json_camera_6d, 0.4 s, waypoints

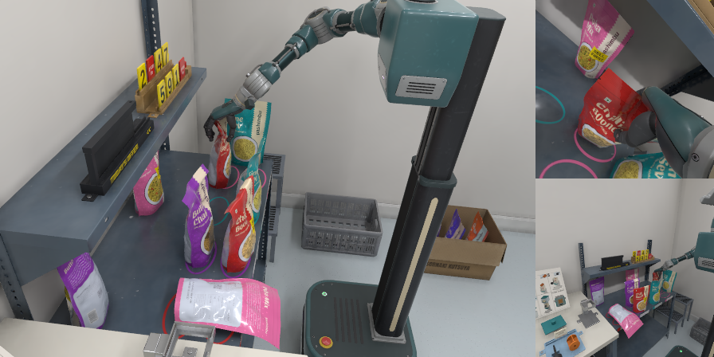R -158 -139 1431, -11 83 54, -99 -9 -6, 43, tips 15 22 125, 22 80 126, 4 81 126, -13 78 122, -30 92 108. Base. Camera 850, 5 -83 -55
{"arm": {"position": [-0.158, -0.139, 1.431], "rotation": [-0.003, 0.547, -0.837, -0.994, -0.092, -0.057], "gripper": 0.043, "thumb": [0.015, 0.022, 0.125], "index": [0.022, 0.080, 0.126], "middle": [0.004, 0.081, 0.126], "ring": [-0.013, 0.078, 0.122], "little": [-0.030, 0.092, 0.108]}, "base": [0.000, 0.000, 0.000]}

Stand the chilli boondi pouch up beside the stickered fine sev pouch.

{"arm": {"position": [-0.158, -0.139, 1.431], "rotation": [-0.003, 0.547, -0.837, -0.994, -0.092, -0.057], "gripper": 0.000, "thumb": [0.019, 0.058, 0.116], "index": [0.023, 0.070, 0.128], "middle": [0.003, 0.065, 0.126], "ring": [-0.012, 0.066, 0.122], "little": [-0.031, 0.094, 0.108]}, "base": [0.000, 0.000, 0.000]}
